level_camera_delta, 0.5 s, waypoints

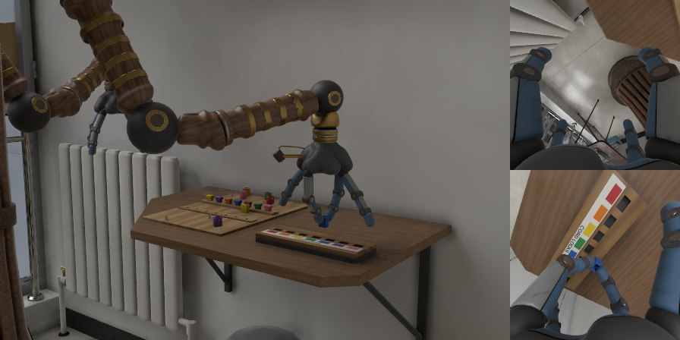R 165 355 1437, 0 100 1, 73 0 68, 12, tips 0 -14 179, 136 0 165, 0 17 180, -137 0 165. L -455 257 1986, 0 100 0, 88 0 -48, 195, tips 0 110 179, 110 0 179, 0 -110 179, -110 0 179. Camera 432, 0 17 99, 100 0 0

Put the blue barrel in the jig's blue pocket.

R512514462499508500488t500503499i500500500m500495498r500500500 L500500500
